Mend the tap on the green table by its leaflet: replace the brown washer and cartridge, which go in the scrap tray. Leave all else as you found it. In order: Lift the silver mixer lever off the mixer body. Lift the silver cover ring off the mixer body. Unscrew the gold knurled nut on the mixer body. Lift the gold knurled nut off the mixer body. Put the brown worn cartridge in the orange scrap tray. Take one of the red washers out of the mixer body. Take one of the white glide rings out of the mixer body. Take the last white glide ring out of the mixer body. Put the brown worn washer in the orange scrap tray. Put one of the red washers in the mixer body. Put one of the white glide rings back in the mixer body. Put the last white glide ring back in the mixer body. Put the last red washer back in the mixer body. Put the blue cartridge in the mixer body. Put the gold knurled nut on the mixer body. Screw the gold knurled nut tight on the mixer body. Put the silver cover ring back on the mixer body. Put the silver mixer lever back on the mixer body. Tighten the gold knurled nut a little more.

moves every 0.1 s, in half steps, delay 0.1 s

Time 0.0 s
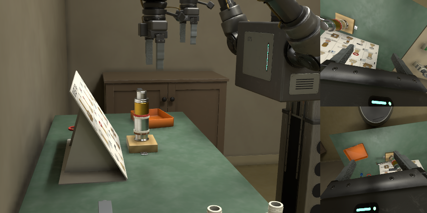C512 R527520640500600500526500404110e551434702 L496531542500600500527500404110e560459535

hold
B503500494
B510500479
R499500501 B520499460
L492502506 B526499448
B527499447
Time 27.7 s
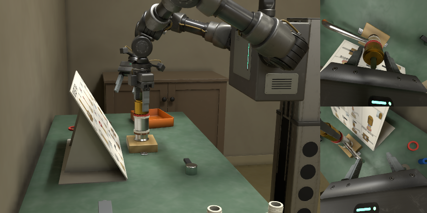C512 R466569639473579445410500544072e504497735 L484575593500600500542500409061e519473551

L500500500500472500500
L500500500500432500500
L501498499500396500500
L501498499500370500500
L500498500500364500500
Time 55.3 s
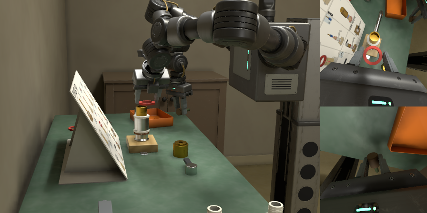C512 R519593657513598511435500576028e498488700 L490568574485579560597500525055e548502489

R413498548500508500500 L518598435
R416504550501508501500 L516604444
R420514552501506501500 L513608450e518548481
R424526553501506501500 L512610457499498501500e508548494
R434542548500506500500e493544537 L507602469
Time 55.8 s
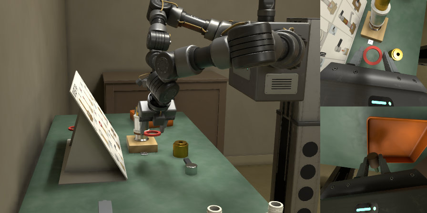C512 R500594668514598511439500579028e499490712 L494591560485579560597500525055e553515484

R452556540499506501500e490558532 L505586486
R472558528e489554517 L501564496
R486550515e490544505 L500542500
R497538503e493530496 L500522500
R501526499 L501510499
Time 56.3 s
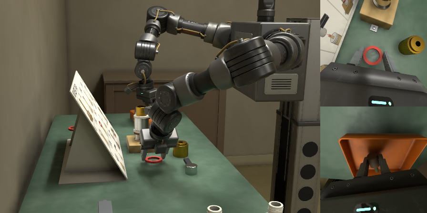C512 R491605675514598510442500581028e496501716 L495608557484579559597500526055e552521485

R501516499
hold
hold
hold
R500500500500500500540
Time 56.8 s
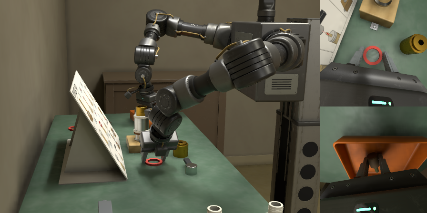C512 R491608675514599510442500581028e496503715 L495609557484579559597500526054e552522485

R500500500500500500540
R500500500500500500540
hold
hold
hold
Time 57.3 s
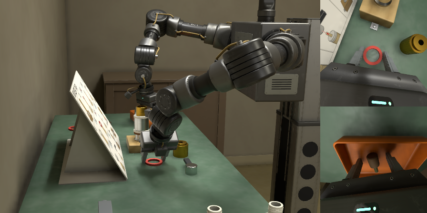C512 R491608675514599510442500581072e496503715 L495609557484579559597500526054e552522485

R500496500
R500480500
R500460500
R500442500
R498432496499500501500
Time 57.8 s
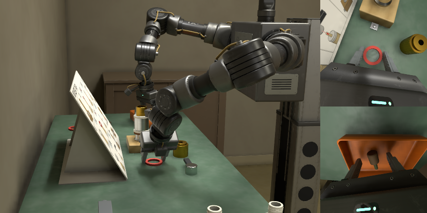C512 R491602675514599510442500581072e497498716 L495609557484579559597500526054e552522485

R499434475496494507500
R499440450491490513500
R500448426485484519500
R499450412483482522500
R500456408480482522500e506470473
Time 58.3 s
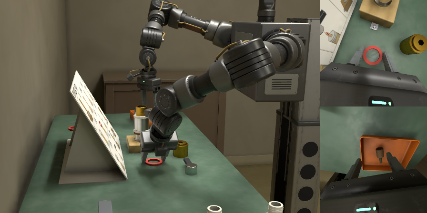C512 R491589663502600502435500576072e500489714 L495609557484579559597500526054e552522485

R499460409478482524500e505474474
R499466412477482522500e503480479
R499468412477482522500
R500468414475482521500
R500468414475480521500
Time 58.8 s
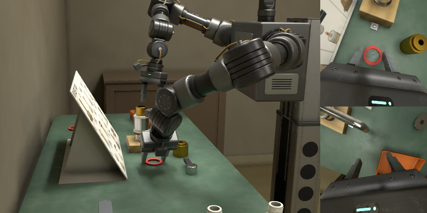C512 R491580642485598484425500566072e500484709 L495609557484579559597500526054e552522485

R499468412474480520500
R499470412474482520500
R499472407474482517500e495506479
R499472404474482517500
R498472392474482517500
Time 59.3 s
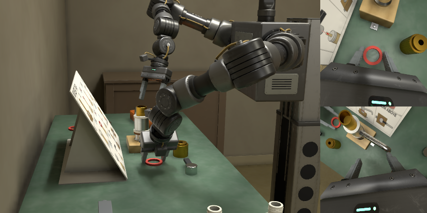C512 R491573619475588459415500552072e499485703 L495609557484579559597500526054e552522485

R497474388474482517500
R487496399478484512500
R477524419483490509500
R469544433490494505500
R468550441e488548454
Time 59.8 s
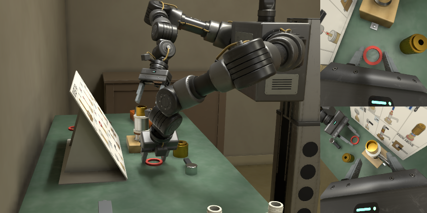C512 R487575598473579445410500544072e496495694 L495609557484579559597500526054e552522485

R474542452
R481530464
R491516481
hold
hold
